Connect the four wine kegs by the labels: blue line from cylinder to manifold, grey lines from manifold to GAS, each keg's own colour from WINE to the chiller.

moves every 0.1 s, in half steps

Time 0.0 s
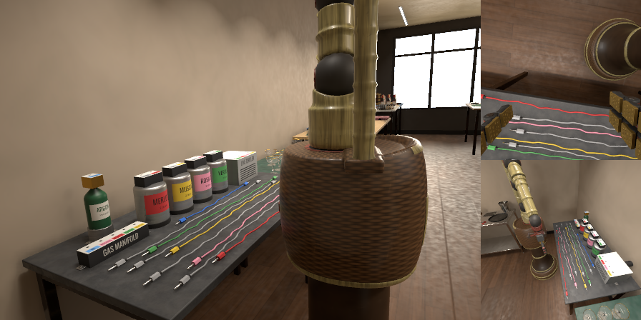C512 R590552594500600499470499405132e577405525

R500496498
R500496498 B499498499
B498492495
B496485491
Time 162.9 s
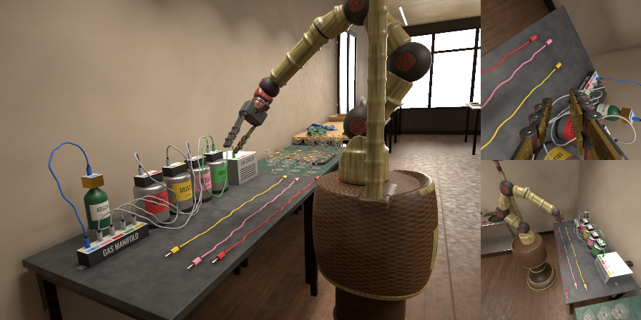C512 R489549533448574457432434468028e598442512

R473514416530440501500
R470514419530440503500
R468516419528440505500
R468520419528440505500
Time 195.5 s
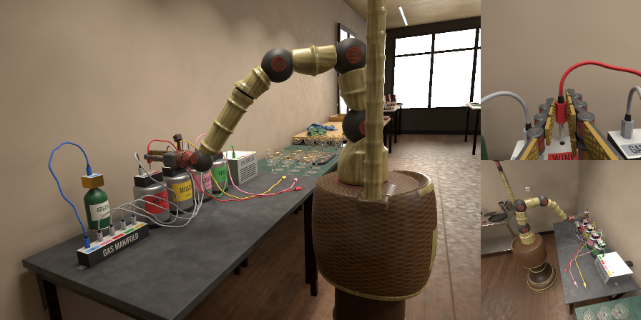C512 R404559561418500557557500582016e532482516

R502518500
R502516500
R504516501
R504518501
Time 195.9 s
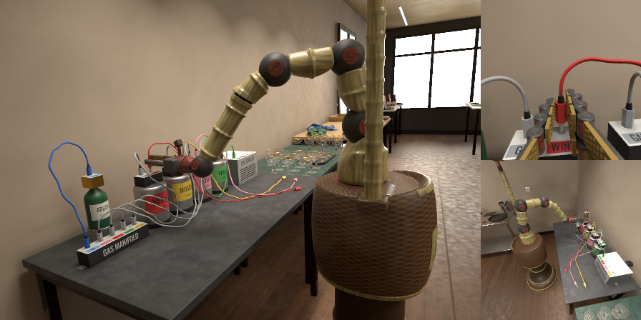C512 R404564561418500557557500582016e530485516

R504524501500500498500
R504534501499500496500
R506538501497500493500
R508548501496500491500
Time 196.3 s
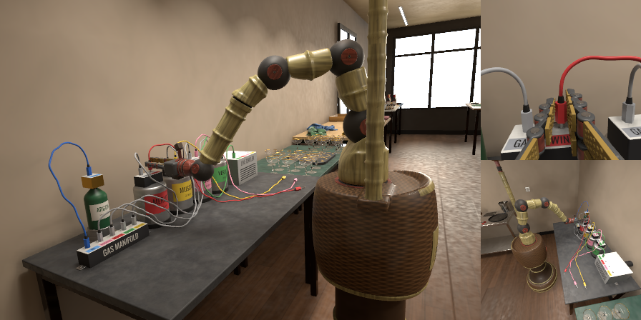C512 R404566561418499557557499582016e528487516

R508560501494500489500
R510554502494500489500
R512560502492498486500
R512564502
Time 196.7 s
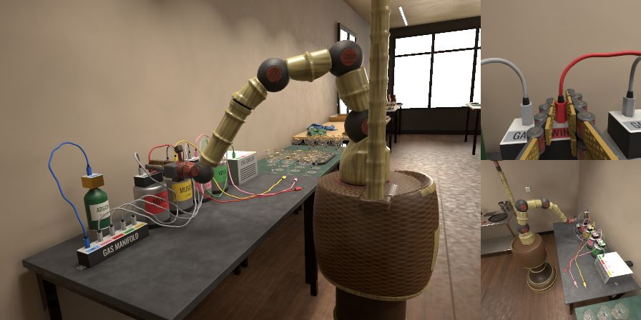C512 R404569561418500557557499582016e527489517

R512560502
R510540502494500491500
R506520503495500495500
R506508503496500499500
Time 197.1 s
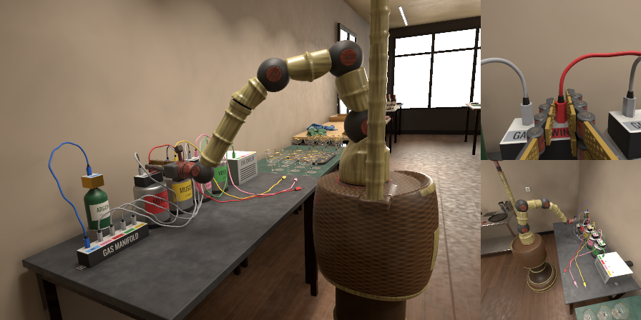C512 R404569561417500556556499583016e527489517

R504498503498500502510
R504496503498500502508
hold
hold
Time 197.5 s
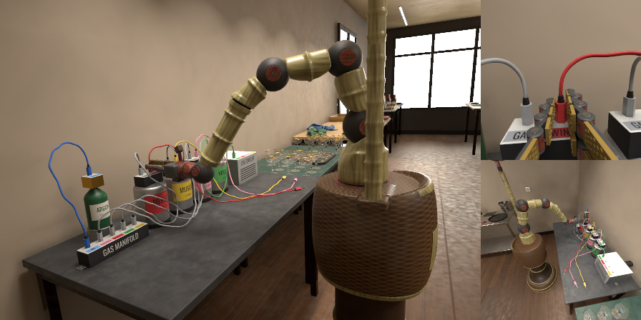C512 R404569561417500556556499583016e528488517

hold
hold
hold
hold
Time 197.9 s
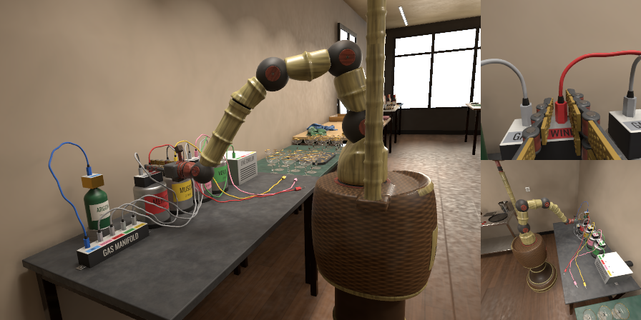C512 R404569561417500556556500583023e528488517

R530494483499498496500
R557490464500496490500
R585484444499494486500
R597480434497492485504
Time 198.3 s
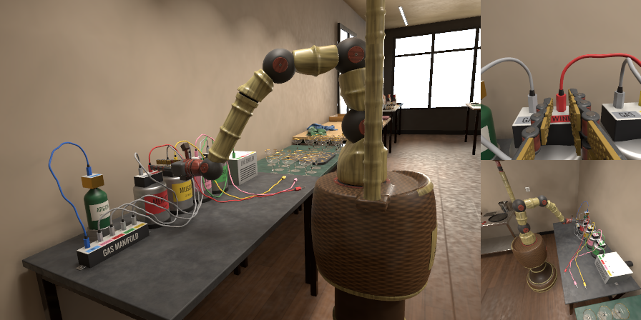C512 R414568555416505554554497584024e536480514

R608480432488496490500
R613480437479506494500
R618476452468518498500
R623474471459526503500
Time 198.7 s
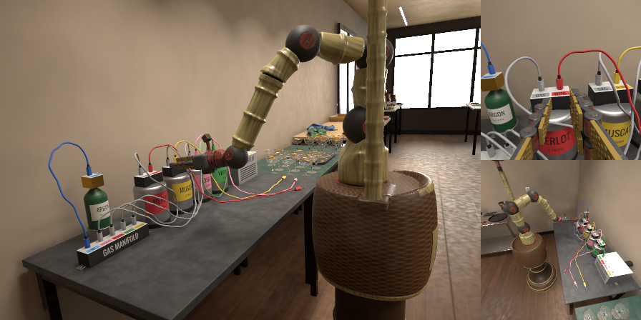C512 R438564542418518555557506582028e554465507

R625468496455534510500
R623464518454540516500
R613466537456544518500
R603468547458546521500
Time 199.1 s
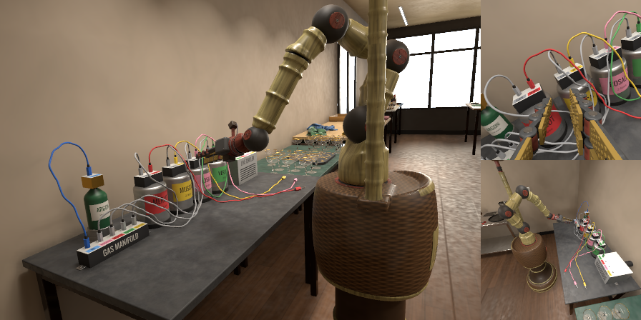C512 R463557544432530567573536558028e574453507

R594468552459548523500
R590468551461548525500
R586470550462548528500
R584472550464550528500
